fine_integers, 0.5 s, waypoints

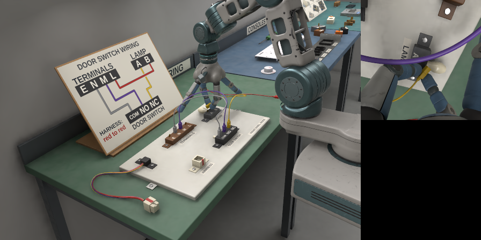R 567 18 56, -1 0 -100, 95 -31 -1, 6, tips 0 -11 157, 121 0 141, 0 14 157, -121 0 141. Base. Camera -187 862 601, 65 -60 -47, -70 -71 -8
56673,1804,5635,-25423,-18356,59,608,0,-1087,15708,12122,0,14074,0,1421,15670,-12126,0,14070,0,0,0

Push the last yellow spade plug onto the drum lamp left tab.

56673,2087,6635,-22321,-23304,1518,0,0,-887,15608,11491,0,14561,0,1122,15570,-11496,0,14557,0,0,1
